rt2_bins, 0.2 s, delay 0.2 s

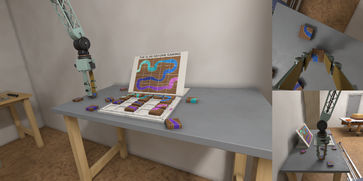R 696 -95 871, 1 0 -100, 96 28 1, 51. Base. Camera 20 -909 1102, 82 51 -25, 50 -86 -11

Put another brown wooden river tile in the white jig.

0 128 98 136 129 127 123 196 128 128 128
